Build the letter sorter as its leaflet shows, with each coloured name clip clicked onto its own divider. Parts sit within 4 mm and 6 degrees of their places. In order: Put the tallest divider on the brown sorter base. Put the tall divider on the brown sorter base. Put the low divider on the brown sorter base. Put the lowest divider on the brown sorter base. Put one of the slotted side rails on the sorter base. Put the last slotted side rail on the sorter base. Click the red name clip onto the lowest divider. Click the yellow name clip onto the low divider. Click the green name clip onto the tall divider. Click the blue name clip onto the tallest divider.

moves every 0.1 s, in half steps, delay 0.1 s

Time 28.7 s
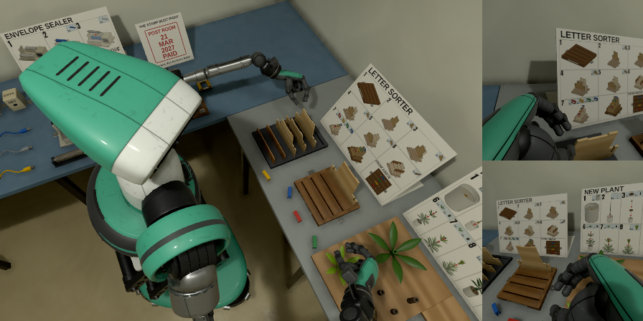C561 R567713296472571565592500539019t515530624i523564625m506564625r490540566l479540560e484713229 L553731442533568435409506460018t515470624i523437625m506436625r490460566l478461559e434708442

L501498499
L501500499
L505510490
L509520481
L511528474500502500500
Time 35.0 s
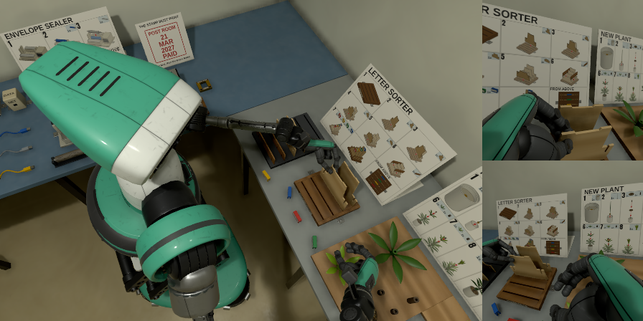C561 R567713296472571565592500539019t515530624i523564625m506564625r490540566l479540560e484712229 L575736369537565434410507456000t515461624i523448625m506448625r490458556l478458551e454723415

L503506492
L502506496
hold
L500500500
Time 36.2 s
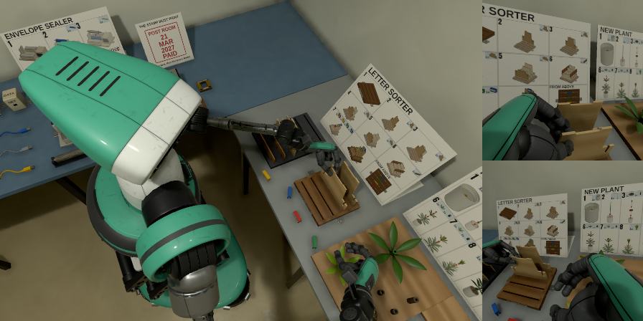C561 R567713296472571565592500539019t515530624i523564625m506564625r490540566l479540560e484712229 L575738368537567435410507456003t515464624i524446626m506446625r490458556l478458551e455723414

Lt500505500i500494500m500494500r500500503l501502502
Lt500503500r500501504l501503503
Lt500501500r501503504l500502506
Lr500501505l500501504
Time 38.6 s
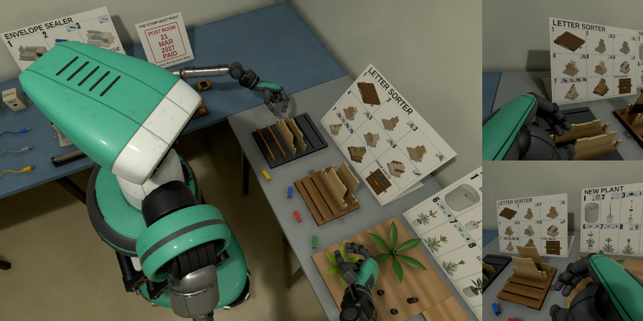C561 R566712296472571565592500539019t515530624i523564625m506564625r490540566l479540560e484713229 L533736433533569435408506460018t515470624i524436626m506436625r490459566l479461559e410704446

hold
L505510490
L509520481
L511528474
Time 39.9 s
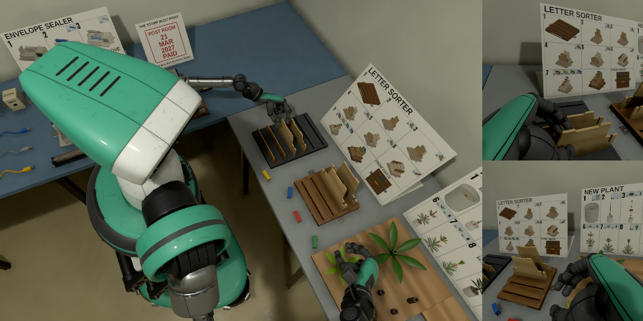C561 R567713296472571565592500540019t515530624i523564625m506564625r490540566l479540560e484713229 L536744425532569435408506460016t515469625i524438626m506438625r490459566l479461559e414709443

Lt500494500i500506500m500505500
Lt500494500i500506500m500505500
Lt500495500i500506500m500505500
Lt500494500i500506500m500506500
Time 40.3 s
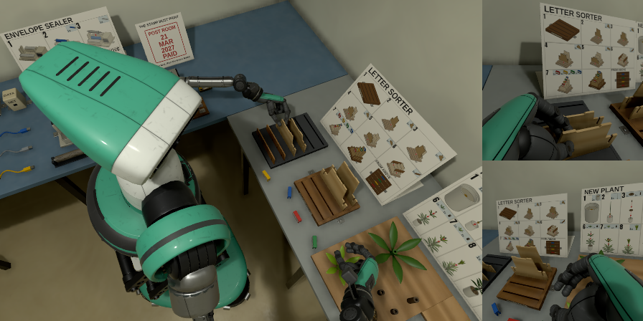C561 R567713296472571565592500539019t515530624i523564625m506564625r490540566l479540560e484713229 L536744425532569435408506460005t515463625i524444626m506444626r490459566l479461559e414709443

Lt500495498i499503499m500502499
Lt501486495i498506497m499504497r500500498l500499498
Lt502479491i497509495m499507495r500500497l501500497
L500496500t503478491i498510495m499509495l501499497
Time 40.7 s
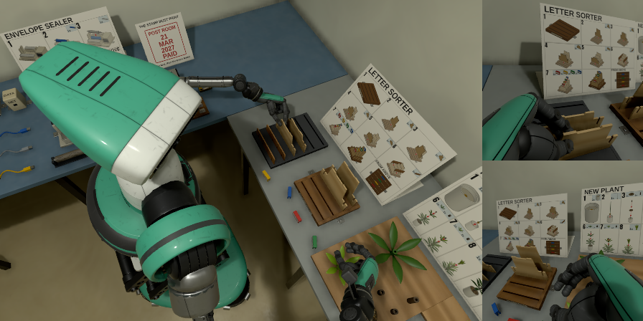C561 R567713296472571565592500539019t515530624i523564625m506564625r490540566l479540560e484713229 L536744425532569435408506460000t515461625i524446626m506446625r490459565l478461558e414709443

L500484500i498512495m499510495r500500497l501499498
L500472500r500500497l501500498
L500464500l500500498
L501466501r500500497l500500498
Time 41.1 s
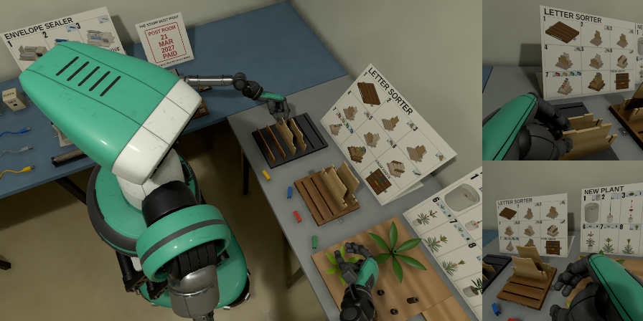C561 R567713296472571565592500539019t515530624i523564625m506564625r490540566l479540560e484713229 L536741425532569435408506460000t515460624i525447625m505447625r490459561l479460555e413708444

L500478500
Lr500499497l500499498
hold
hold
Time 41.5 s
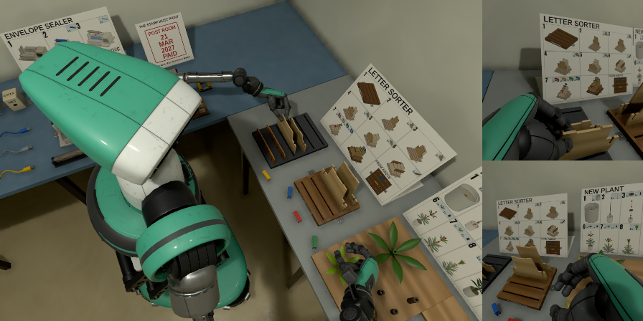C561 R567713296472571565592500539019t515530624i523564625m506564625r490540566l479540560e484713229 L536737425532569435408506460000t515460624i525447625m505447625r490459558l479459553e413707445

L514498474499498501500r499499498l500499499
L528498445496496504500
L541498417493496504500
L545500407496496504500
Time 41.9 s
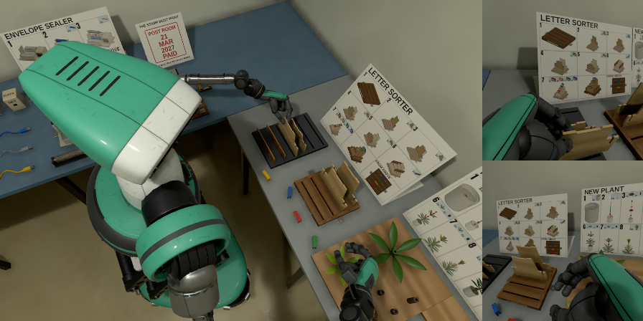C561 R566712296472571565592500539019t515530624i523564625m506564625r490540566l479540560e484713229 L540737419532568434409503459000t515460624i525447625m505447625r490458556l478458551e418710443

L550500403497496503500
L551500402
L551500402
L550500403
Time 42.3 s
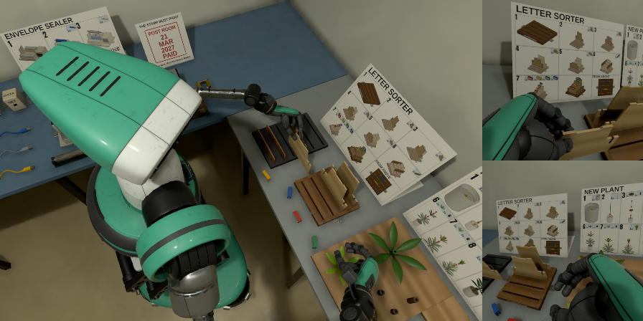C561 R567713296472571565592500539019t515530624i523564625m506564625r490540566l479540560e484712229 L550737399532567433410501457000t515460624i525447625m505447625r490458556l478458551e430717436

L547502406499500499500
L543506407e555524450
L540506410499500499500e552520450
L538504414t503478491i496512495r500499500e548518448
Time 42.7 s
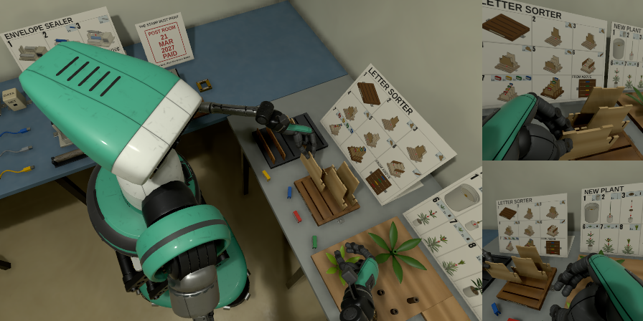C561 R567713296472571565592500539019t515530624i523564625m506564625r490540566l479540560e484712229 L558738382532567433409501458000t515460624i525447625m505447625r490458556l478458551e439722428

L532506422499498499500e541516450
L526504436
L516502464499500499500
L506500486
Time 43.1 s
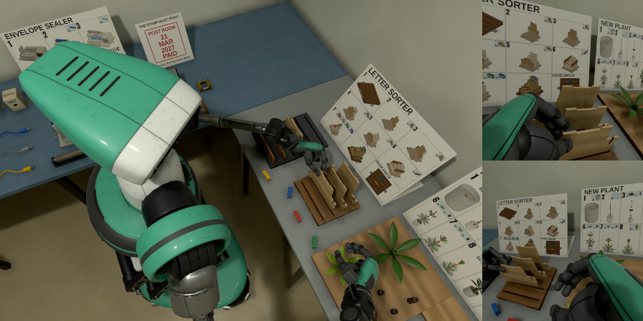C561 R567713295472571565592500539019t515530624i523564625m506564625r490540566l479540560e484712229 L565739366533566432410501457000t515460624i525447625m505447625r490457556l478458551e449725417

hold
hold
hold
hold
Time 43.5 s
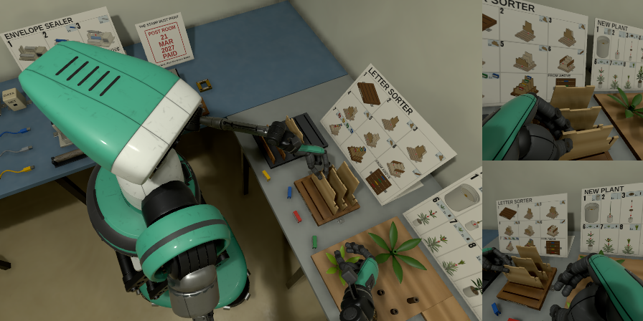C561 R567713296472571565592500539019t515530624i523564625m506564625r490540566l479540560e484712229 L566739365533566432410501457000t515460624i525447625m505447625r490457556l478458551e449725417

L499502501499498501500
L499504501
L499506501
L500506500
L500508500
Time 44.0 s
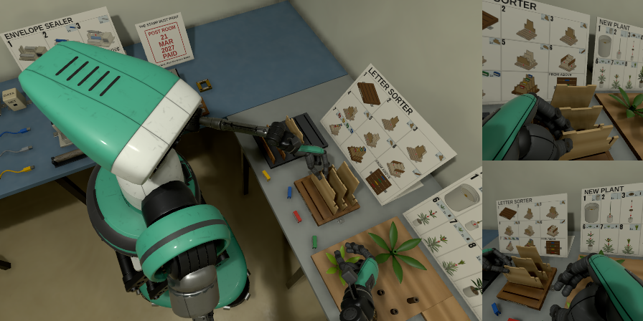C561 R567713296472571565592500539019t515530624i523564625m506564625r490540566l479540560e484712229 L566740365533565432410500457000t515460624i525447625m505447625r490457556l478458551e448725417

L500508500
L499506501i496513495
L497504503
L500504500504498502500
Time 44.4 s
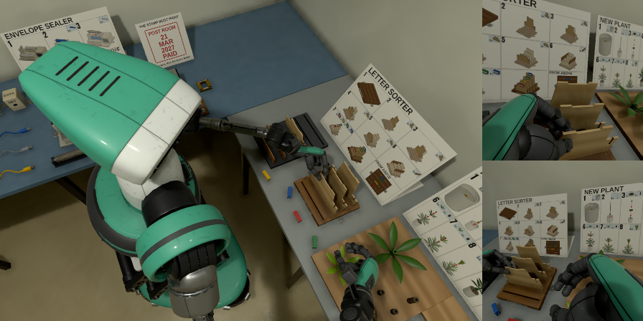C561 R567713296472571565592500539019t515530624i523564625m506564625r490540566l479540560e484712229 L565741365533565432410500457000t515460624i524448626m505447625r490457556l478458551e448725417

L502504496508498503500
L502506493508500503500
L502506496
L501504499
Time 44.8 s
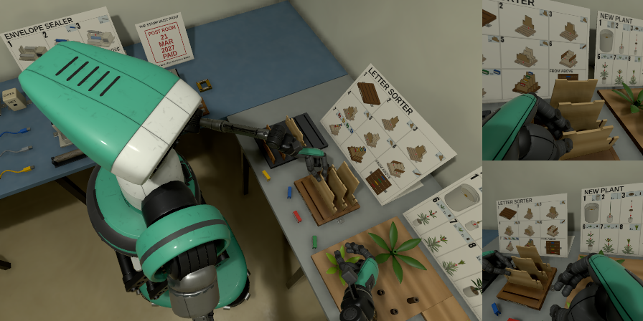C561 R567713295472571565592500539019t515530624i523564625m506564625r490540566l479540560e484712229 L566743365532569435410501456000t515461624i524448626m505446625r490457556l478458551e449725416

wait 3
Lt502489496i498507497m500505498
Lt501500500i500501500m500501500
Lt500501500i500499500m500499500
Lt500501500i500498500m500498500
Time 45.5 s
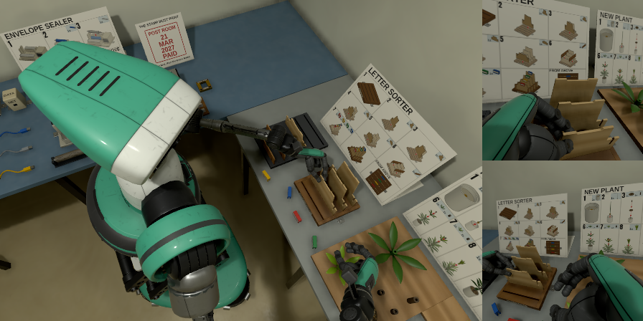C561 R567713296472571565592500540019t515530624i523564625m506564625r490540566l479540560e484712229 L566743365532569435410501456001t515462625i525447626m505446625r490457556l478458551e449725416

Lt500501500i500497500m500497500
Lt500502500i500497500m500497500
Lt500505500i499493500m500495500r500501502l501502502
Lt500504500r500502506l501502503
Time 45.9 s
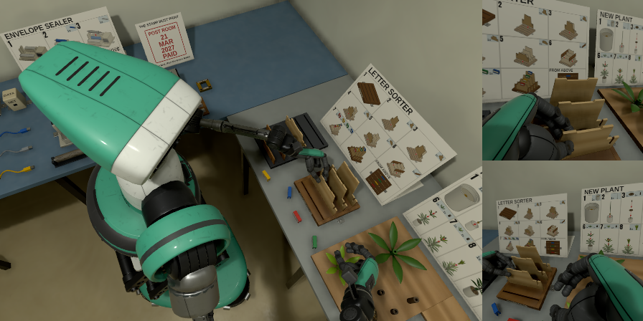C561 R567713296472571565592500539019t515530624i523564625m506564625r490540566l479540560e484712229 L566743364532569435410501456006t515464625i525444626m505443625r490457556l478458551e449725416

Li499496500m501497500r500500505l500502506
Lr500501503
L495490510r500500502
L488474525r500500502l501500502
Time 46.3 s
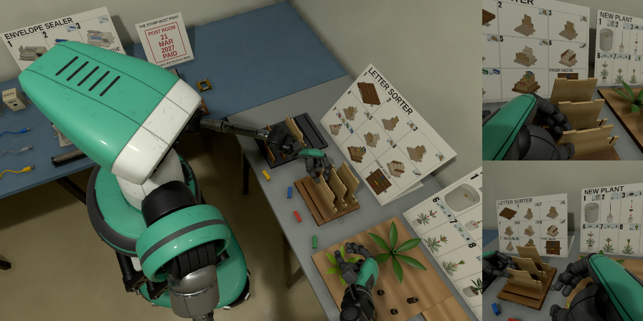C561 R567713296472571565592500539019t515530624i523564625m506564625r490540566l479540560e484712229 L566743364532569435410501456014t515467625i523439626m506439625r490459562l478461557e449725416

L479462546t500503500i500497500m500497500r500500502l501500502
L473462562r500500502
L471472581499502499500r500500502
L470486598
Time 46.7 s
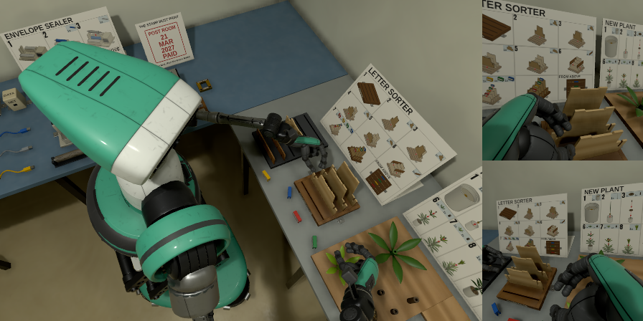C561 R567713295472571565592500540019t515530624i523564625m506564625r490540566l479540560e484712229 L561736377532569435410501456019t515470625i523436626m506436625r490459565l479461559e444723424

L468496608500502497500r500501501
L468500610501502499500r500501501e449466560
L468502610501504499500
L468504610
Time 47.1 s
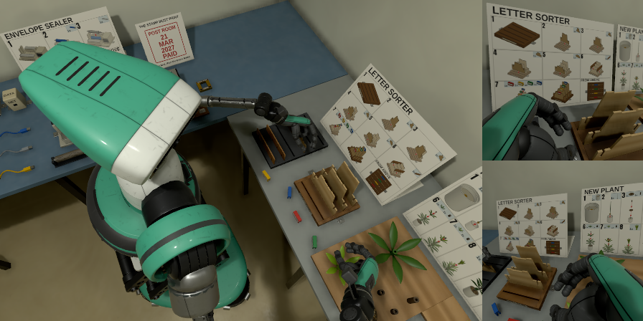C561 R566713296472571565592500539019t515530624i523564625m506564625r490540566l479540560e484713229 L555736398532569435409503458019t515470625i523436626m506436625r490460566l479461559e434716436

L467508609500502497500
L465514610501502499500
L465516610501502499500
L468518608501502499500
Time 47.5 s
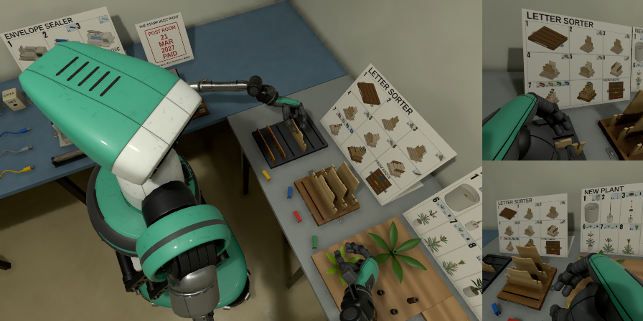C561 R566712296472571565592500539019t515530624i523564625m506564625r490540566l479540560e484713229 L549738418532569435409504459020t515470625i523436626m506436625r490460566l479461559e427712441

L470516595500502497500
L475514580500502497500
L482510552501502499500
L492504524
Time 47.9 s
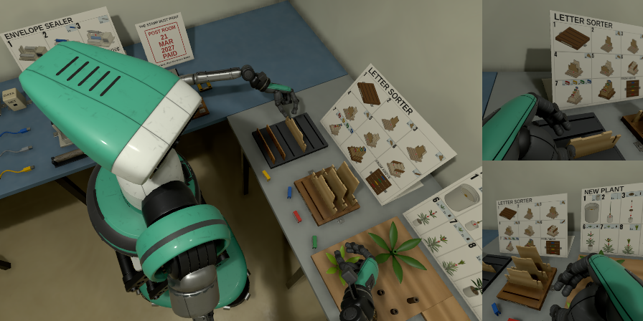C561 R567712296472571565592500539019t515530624i523564625m506564625r490540566l479540560e484713229 L543741436533568435409506460020t515470625i523436626m506436625r490460566l479461559e422710443

hold
L500500500
hold
L501502499
L505510490
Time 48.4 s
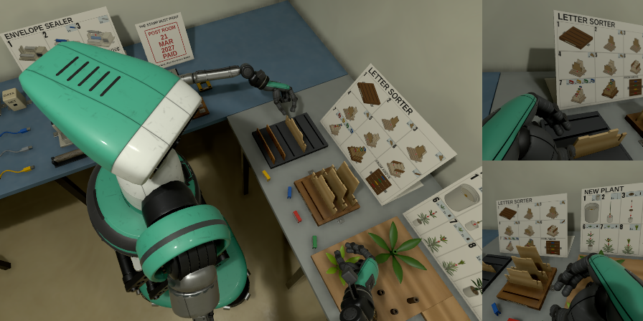C561 R567713296472571565592500540019t515530624i523564625m506564625r490540566l479540560e484712229 L543741437533569435408506460020t515470625i523436626m506436625r490460566l479461559e421710443

L509518481
L512526475
L514526474
L514526474
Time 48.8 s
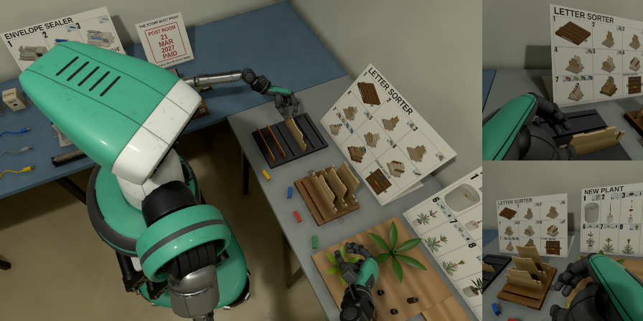C561 R567713296472571565592500539019t515530624i523564625m506564625r490540566l479540560e484712229 L545745434532569435408506460020t515470625i523436626m506436625r490460566l479461559e423711442

L512522478
L506514486
L502506496
hold
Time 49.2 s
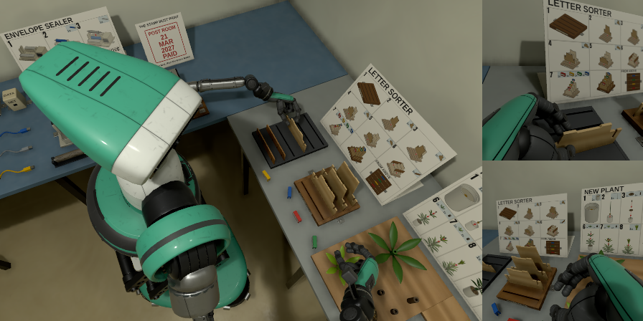C561 R567713296472571565592500540019t515530624i523564625m506564625r490540566l479540560e484712229 L547749430533569435408506460020t515470625i523436626m506436625r490460566l479461559e425713440

Lt500496500i500505500m500503500
Lt500494500i500507500m500505500
Lt500494500i500507500m500505500
Lt500494500i500507500m500505500
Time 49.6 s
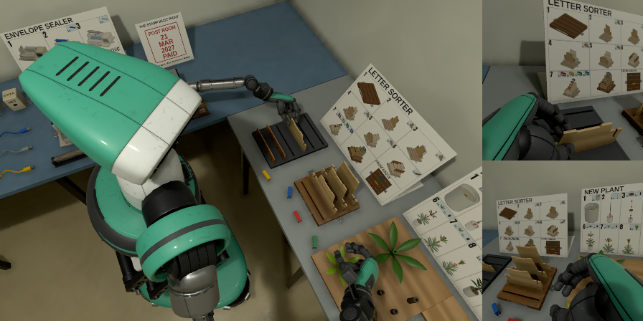C561 R567713296472571565592500539019t515530624i523564625m506564625r490540566l479540560e484712229 L547749430533569435408506460011t515466625i524441626m506440625r490460566l479461559e425713440

Lt500494500i500507500m500505500
Lt500494500i500506499m500505500
L500496500t500499500i500504499m500506500
L500486500t501493498i499506498m500502499
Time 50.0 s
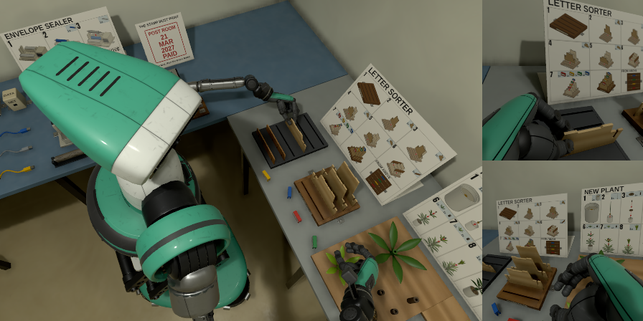C561 R566713296472571565592500540019t515530624i523564625m506564625r490540566l479540560e484712229 L547749430533569435408506460001t515462626i524446627m506445626r490460566l479461559e425713440

L500472500t502484494i498509497m499504497r500500498l500500498
L500464500t503476490i497512495m499506495r500500497
L500464500t503475489i496513494m499508495l501500497
L500478500t502477490i496514494r500500497
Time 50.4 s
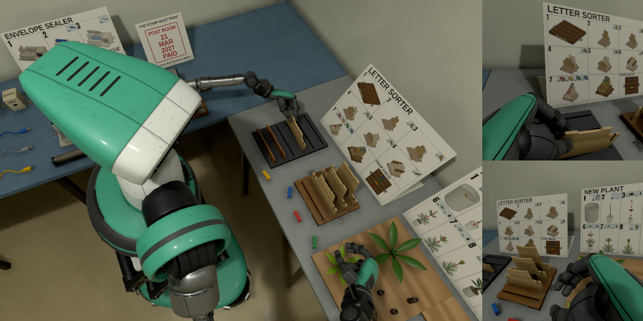C561 R567713296472571565592500540019t515530624i523564625m506564625r490540566l479540560e484713229 L547743430533569435408506460000t514460625i525448626m506445625r490460563l479461557e424712441

Lt503477491i496513495m499510495r500500497l501499497
hold
Lm500510495r500500497l500500498
Lt504477490l500500498
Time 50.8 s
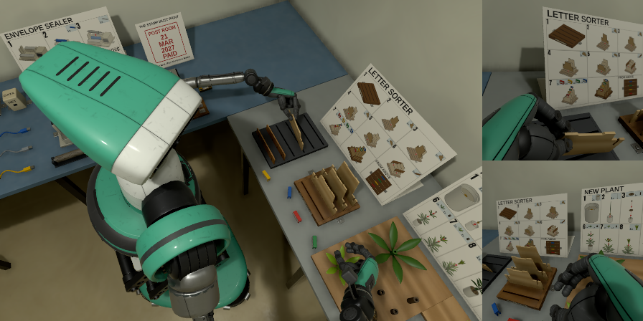C561 R567713296472571565592500539019t515530624i523564625m506564625r490540566l479540560e484713229 L547742430533569435408506460000t514460625i525449626m505445625r490460561l479460555e424711442

L500500500496496501500r500499497
L501500499491490505500
L501500486485484508500r500499498l500499498
L497500464481480509500e490496504
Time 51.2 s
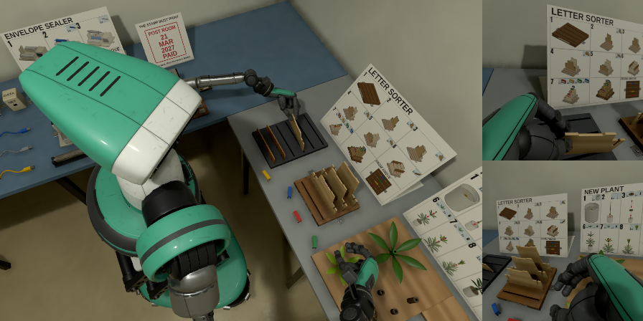C561 R567713296472571565592500539019t515530624i523564625m506564625r490540566l479540560e484712229 L547742429534566434411501455000t514460625i525449626m507445625r490459557l479460552e424711442

L490500439484484509500
L480498416491492505500t505477490r499499499l500499499
L476498400
L475500393
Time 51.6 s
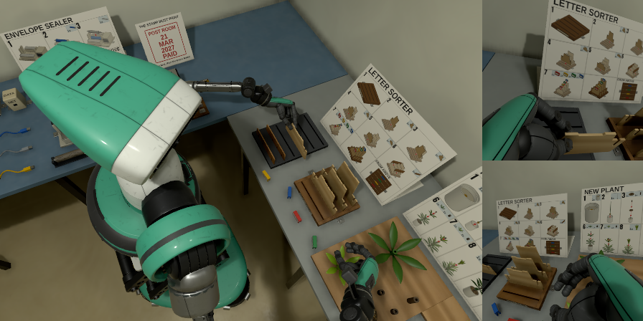C561 R567713296472571565592500540019t515530624i523564625m506564625r490540566l479540560e484712229 L544742414537563431415494448000t515460625i525449626m507445625r490458556l478458551e420712441

L486500396r500498499
L500502400497500500500
R500500500 L516502404
L527504408
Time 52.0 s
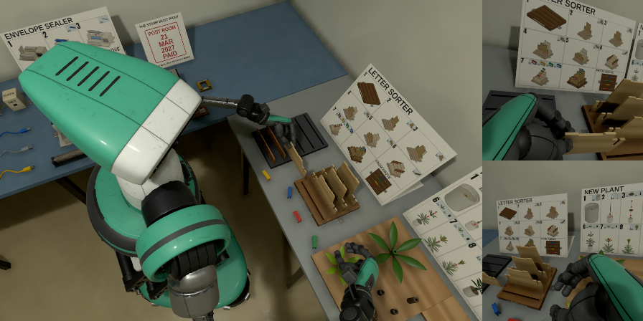C561 R566712296472571565592500540019t515530624i523564625m506564625r490540566l479540560e484712229 L543742396537562431415493448000t515460625i525449626m507445625r490457555l478458551e420717437

L535504411
L538504414499500499500
L537504413
L535504414
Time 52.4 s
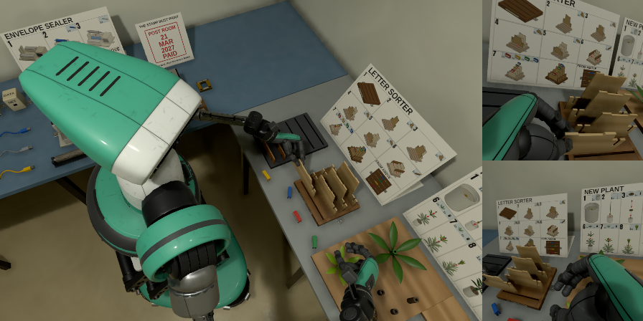C561 R567713296472571565592500539019t515530624i523564625m506564625r490540566l479540560e484712229 L550743376537561430414493449000t515460625i525449626m507445625r490457555l478458550e431727423

L532504419e545520448
L529502431497500500500e539514457
L519502450e527510467
Lt506476490i495513494e514506482
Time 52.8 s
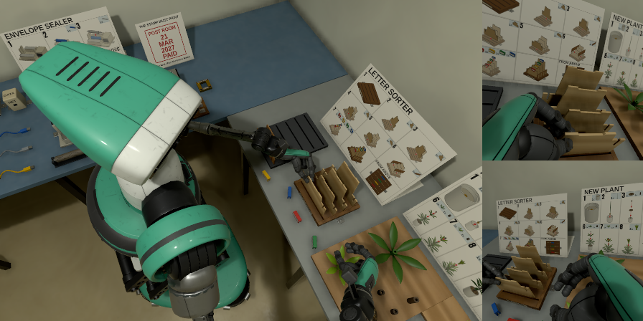C561 R567713295472571565592500539019t515530624i523564625m506564625r490540566l479540560e484712229 L556744363537561429414493449000t515460625i525449626m507445625r490457555l478458550e438730416

L502500496
hold
hold
hold
L500502500500498500500
